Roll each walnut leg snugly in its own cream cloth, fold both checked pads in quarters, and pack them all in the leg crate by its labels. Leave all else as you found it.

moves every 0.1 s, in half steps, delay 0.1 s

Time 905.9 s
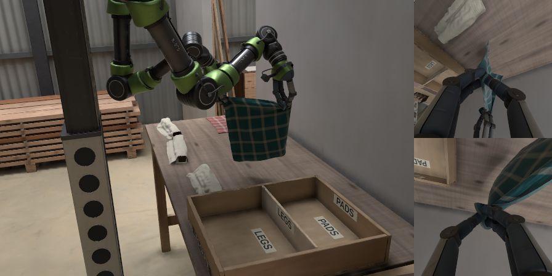C521 R567593577517598504448506585000t500494646i512506647m488506648e488570535 L511593596534593484543500590000t500507647i512495648m488493647e412581616

R493520497473510480500 L495520491
R493520497474510479500 L497520492
R493522497474510479500 L497520490
R491522496474510479500 L497520490
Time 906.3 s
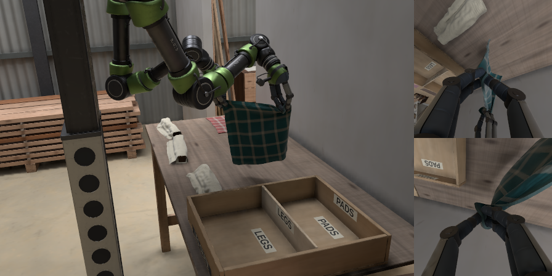C521 R566597577528595489454523586000t500494646i512506647m488506648e485570537 L511597595534593484543500590000t500507647i512495648m488493647e411580617

R491522496472510478500 L497520490
R491520496472510478500 L496520490
R493518497473508480500 L495520491
R494516498478506485500 L497516492
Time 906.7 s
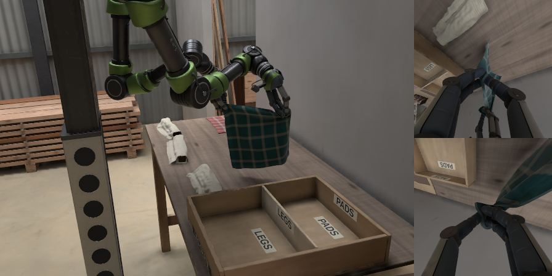C521 R565601576538589473463541583000t500494646i512506647m488506648e483570539 L511600594533593484543500590000t500507647i512495648m488493647e410580618

R495512496484506487500 L498512495
hold
L497504497
R499500497
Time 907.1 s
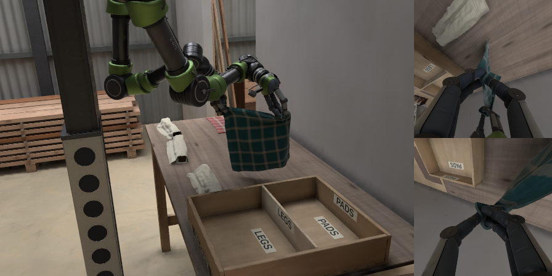C521 R564603576543582463470552580000t500494646i512506647m488506648e482570541 L511602593534593484543500590000t500507647i512495648m488493647e410580618

hold
hold
hold
hold
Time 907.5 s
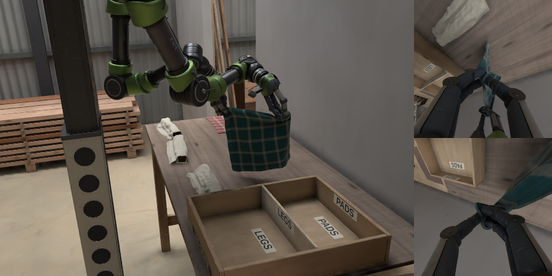C521 R564603575543582462470552580000t500494646i512506647m488506648e482570542 L511603593534593484543500590000t500507647i512495648m488493647e410580618

hold
R498504499 L497502501
R498510499 L498504504
R499518502500500500500 L501508509
R500524504502500501500 L501510513
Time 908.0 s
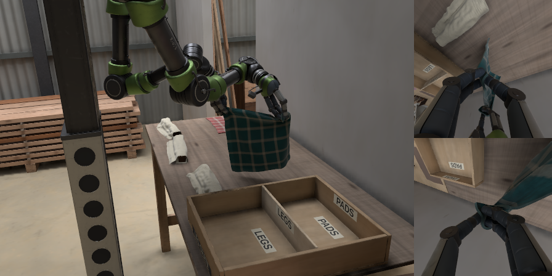C521 R564604576543582462470553580000t500494646i512506647m488506648e482570542 L511603594533593484543500590000t500507647i512495648m488493647e409580618

R503530510 L502514520
R504536512504498502500 L504516523498500499500
R502536516504498502500 L505518526
R504536517504498502500 L505520526497500501500
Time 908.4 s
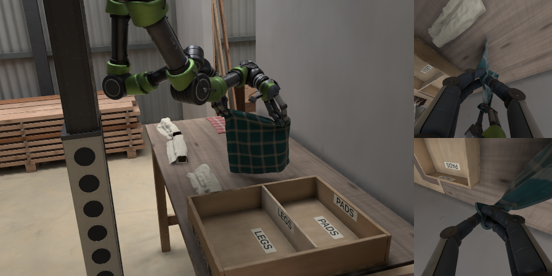C521 R565609578543583464469551580000t500494646i512506647m488506648e483569543 L512605597533593483543501590000t500507647i512495648m488493647e408580618

R506534518507498503500 L506520526497502501500
R506534518510498506500 L505520526496502500500
R507532520512496507500 L505520526496502500500
R508530523512496507500 L505520526496502500500
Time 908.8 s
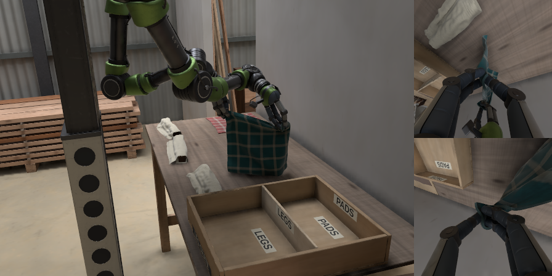C521 R565615581541585467467547582000t500494646i512506647m488506648e485567545 L513609601533593481544503590000t500507647i512495648m488493647e407580616

R509528525513496505500 L505522526497502503500
R512528529513496505500 L505522526
R513526531515496506500 L505522526497500501500
R513524531514496508500 L505522524496500500500
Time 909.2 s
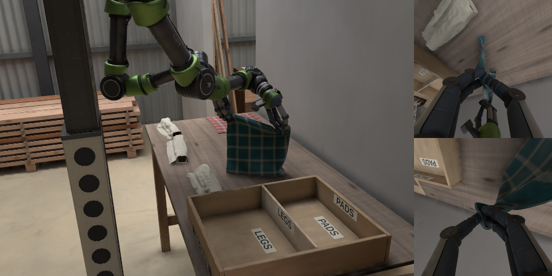C521 R567620586538589475464540584000t500494646i512506647m488506648e487566547 L514613606531593479545505589000t500507647i512495648m488493647e406580614

R511520531512496507500 L506520522496502500500
R512516529511498505500 L503518519
R511512522507498503500 L503514514
R507508516507498503500 L500510511497500501500
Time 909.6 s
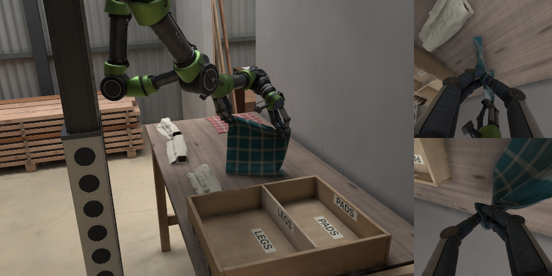C521 R569624592535592481461532586000t500494646i512506647m488506648e490562550 L516616609530592477545508589000t500507647i512495648m488493647e406580613

R503504508 L500506506
L499502502500500500500
hold
hold
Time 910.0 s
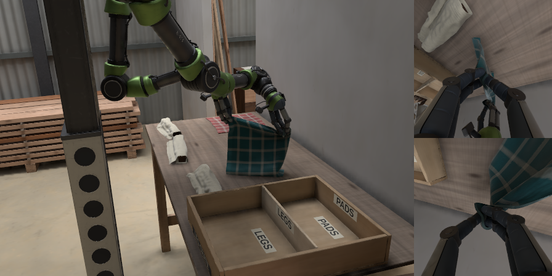C521 R570625593534593484460530587000t500494646i512506647m488506648e491561551 L516617611530592476545509589000t500507647i512495648m488493647e406580612

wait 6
L496498498
hold
Re502508501 Le503510499
R501496498e500518500 Le504520500
Re501528498 Le507528499
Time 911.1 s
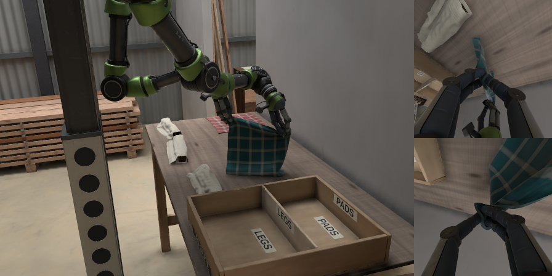C521 R570625594534593484460529587000t500494646i512506647m488506648e491561551 L516617611530592476545508589000t500507647i512495648m488493647e406580612

Re499534497 L498496499e509534499
Re499540497 Le512540498
Re499546497 Le513546499
Re499550497 L497496497e516552498
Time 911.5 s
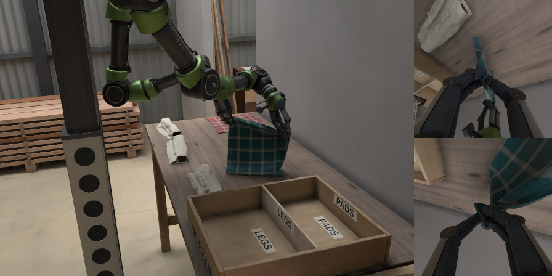C521 R570625594534593484460529587000t500494646i512506647m488506648e491567550 L516617611530592476545508589000t500507647i512495648m488493647e408585612

Re501552498 Le518554499
Re500552500 Le520556498
Re502552501 Le524556499
Re503550503 Le527558498
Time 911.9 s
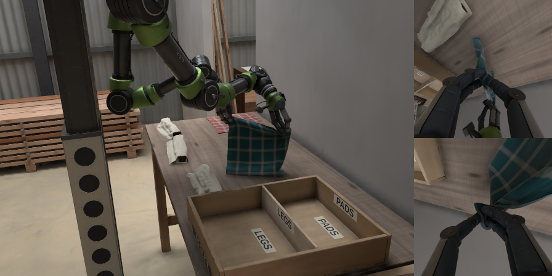C521 R570625594534593484460529587000t500494646i512506647m488506648e490576550 L516617610530592476545508589000t500507647i512495648m488493647e410594612

Re503550503 L498498499e529558499
Re505550504 Le529558497
Re505548504 Le533558498
Re506546507 Le533554498
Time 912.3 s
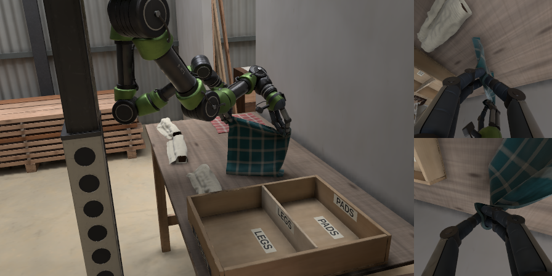C521 R570625594534593484460529587000t500494646i512506647m488506648e490585550 L516617611530592476545508589000t500507647i512495648m488493647e415604612

R500498496e506540507 Le531548498
Re504532506 Le527540498
Re505526504 L496500498e522532498
Le518524499
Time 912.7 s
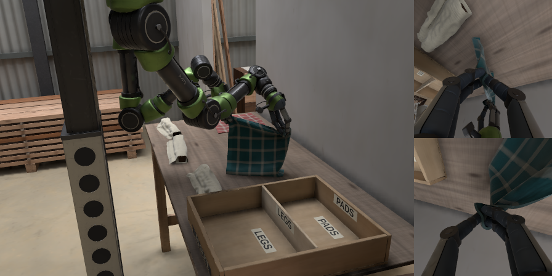C521 R570625594534593484460529587000t500494646i512506647m488506648e491592550 L516617611530592476545508589000t500507647i512495648m488493647e419612611

R499500497
hold
hold
hold
R499496502 L497496501
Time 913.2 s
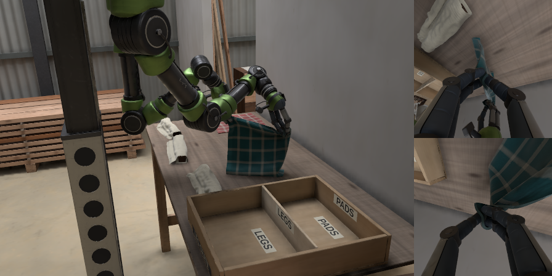C521 R570625594534593484460529587000t500494646i512506647m488506648e491594551 L516617611530592476545508589000t500507647i512495648m488493647e422615611

R496494509500498500500 L495494507498498499500
R494488521499496502500 L491490516497496501500
R492486531501494503500 L486488523497494501500
R490484539503494503500 L484488528497494501500
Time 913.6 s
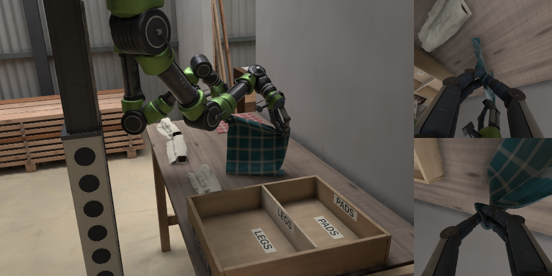C521 R569624596534593485458529586000t500494646i512506647m488506648e491594552 L515616612530592476544509589000t500507647i512495648m488493647e422615611

R488484545503492503500 L483488532497492501500
R487486549503492503500 L482490534497492501500
R488490551502490505500 L481490536496492500500
R488494551502490505500 L479494535496492500500
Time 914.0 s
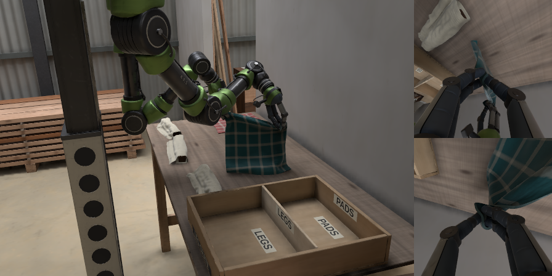C521 R567622604532594488454527585000t500494646i512506647m488506648e492591556 L513615618530592475540511591000t500507647i512495648m488493647e422615611

R487496553504490506500 L479496535497492501500
R485500552504490506500 L479500535497492501500
R488500551504490506500 L479502535497494501500
R488502551504490506500 L477506534497494501500
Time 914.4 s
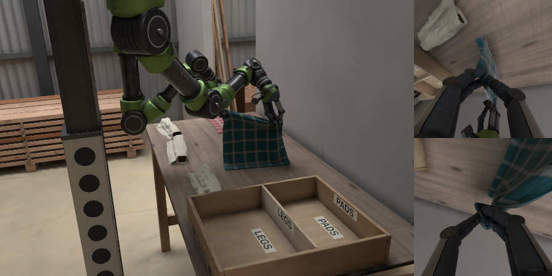C521 R565622613529595491449524582000t500494646i512506647m488506648e492586561 L510614624531592474536514592000t500507647i512495648m488493647e420615610

R488504551506490507500 L478508532497494501500
R487506549504490506500 L479510530
R489508543504490506500 L480510527497496501500
R493508534 L483508521
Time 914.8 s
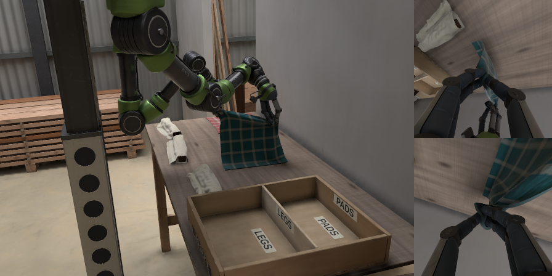C521 R563623622526596494443520580000t500494646i512506647m488506648e493582565 L507616630531591474533516593000t500507647i512495648m488493647e418615609

R494506526503494503500 L488506514
L491504507500498500500
hold
hold
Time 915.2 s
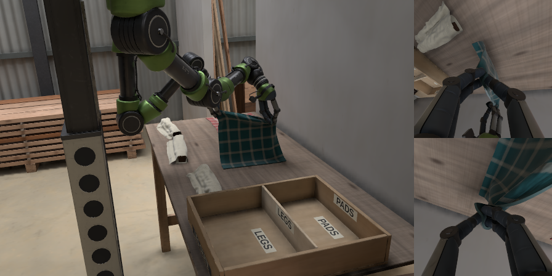C521 R562624626524597496440518578000t500494646i512506647m488506648e493579568 L505617633531591473532517593000t500507647i512495648m488493647e417615608

hold
hold
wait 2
R500498496 L498498495 B500501500
R501498492 L499498491 B500503500
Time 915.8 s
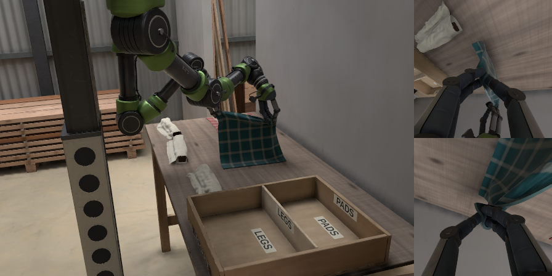C521 R562624626524597497440518578000t500494646i512506647m488506648e493579568 L505617633531591473532516593000t500507647i512495648m488493647e416615608

R503498486 L501498487 B500505500
R505498483 L501498483 B500507500
R505498478 L502498479 B500508500
R506498474 L504498474 B500510500
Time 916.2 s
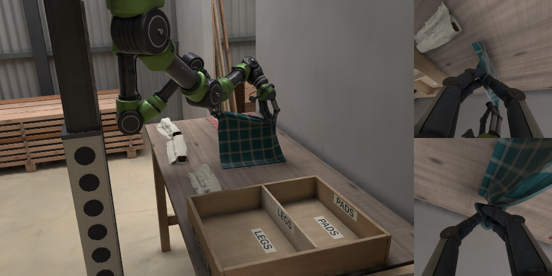C521 R562624627524597497440517578000t500494646i512506647m488506648e493580569 L505617633531591474532516593000t500507647i512495648m488493647e415614610

R506498470 L504498469 B500512499
R507498466 L505498466 B500513499
R509498463 L506498464 B500514500
R510500461 L508498460 B500515500
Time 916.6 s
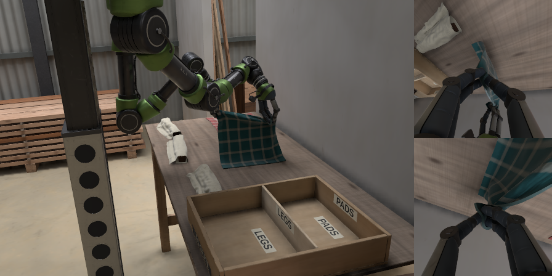C521 R562624627524597497440517578000t500494646i512506647m488506648e491583571 L505617634531591473532516593000t500507647i512495648m488493647e414614616

R510498459 L508498458 B500515499
R510500459 L508498458 B500515499
R512498455 L509496456 B500516500
R512498455 L509496456 B500516500
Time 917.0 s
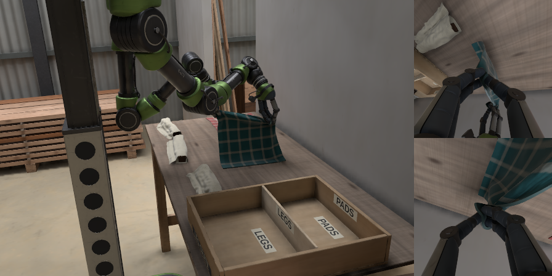C521 R562624628524597497440517578000t500494646i512506647m488506648e489587573 L505617634531591473532516593000t500507647i512495648m488493647e413615623

R510498459 L508498458 B500515500
R509498461 L506498459 B500514500
R509498461 L505498461 B500514499
R509498463 L506498464 B500513499
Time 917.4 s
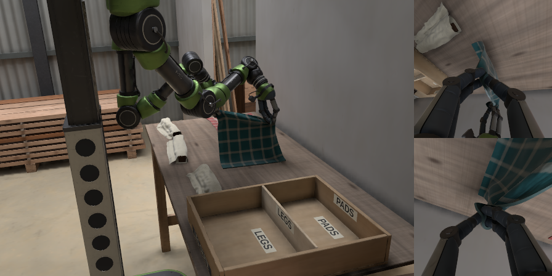C521 R562624628524597497440517578000t500494646i512506647m488506648e487590575 L505617634531591473532516593000t500507647i512495648m488493647e412615631

R509498467 L505498467 B500511500
R508500471 L504498469 B500509500
R506498474 L502498473 B500508500
R505498476 L503498477 B500506500
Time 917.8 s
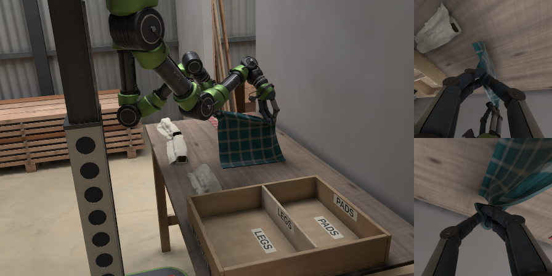C521 R562624627524597497441517579000t500494646i512506647m488506648e486593577 L505617634531591473532516593000t500507647i512495648m488493647e412615636

R503498482 L502498484 B500504500
L501498487 B500503500
hold
hold
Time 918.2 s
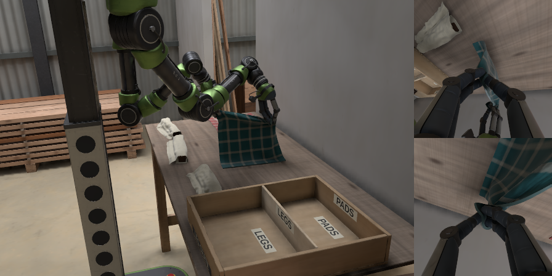C521 R562624627524597497441517579000t500494646i512506647m488506648e485594577 L505617633531591473532516593000t500507647i512495648m488493647e413615638

hold
R497500503 L497502501
R496504509500498500500 L496508505503498499500
R497508518502496501500 L493514512504496500500
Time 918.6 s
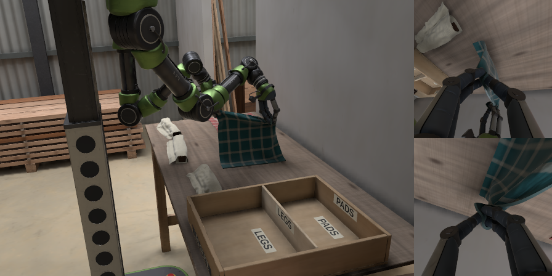C521 R562624627524597497441518579000t500494646i512506647m488506648e485594577 L505617633531591473532516593000t500507647i512495648m488493647e413615638

R496512526501494503500 L491520516504494500500
R495518533501492503500 L490528520505492498500
R495522539499490502500 L491536522507490499500
R496526542501488503500 L492540520509490499500
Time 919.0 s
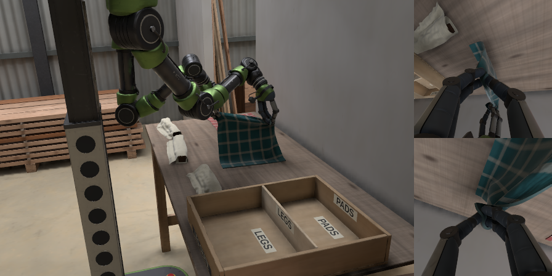C521 R562626631523597498438516577000t500494646i512506647m488506648e485592579 L504621636532592476529514595000t500507647i512495648m488493647e409615639

R497526540501488503500 L491540516510490497500
R497530535501488503500 L494540509510490497500
R496530531501488503500 L495542502510490496500
R497530525502486505500 L498542495513488494500
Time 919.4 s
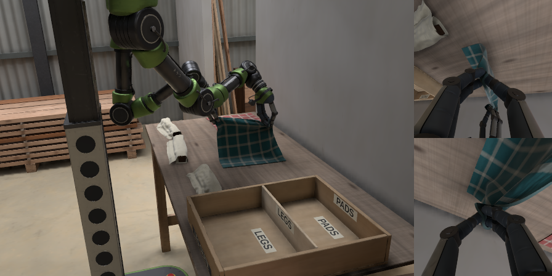C521 R561631638521598499433515573000t500494646i512506647m488506648e486590582 L503627640534592483524510597000t500507647i512495648m488493647e404614639

R499530519502484505500 L499542491517488494500
R502530516503482503500 L501540487518488492500
R503532514505480504500 L502540486518488492500
R504532510505478504500 L502538484518488492500
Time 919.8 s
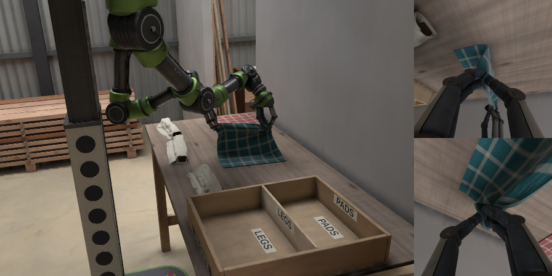C521 R561636642519598502426513567000t500494646i512506647m488506648e486589584 L504635639538592493517501598000t500507647i512495648m488493647e400613642

R506532507505478504500 L504536480518490492500
R508532501505478504500 L503532475516492493500
R509530493505480504500 L506530470515494495500
R511530483504480506500 L506528464514494497500
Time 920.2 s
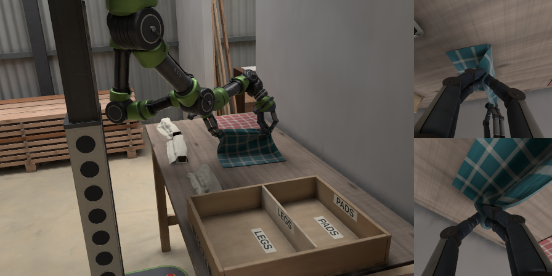C521 R562642644515599506418509557000t500494646i512506647m488506648e486590582 L504641637542591505511490599000t500507647i512495648m488493647e400613644

R515528474504480506500 L508526458514494497500
R515524467502482505500 L508522458512494496500
R514520465503486503500 L507518462510494497500
R512514470504490501500 L505510472
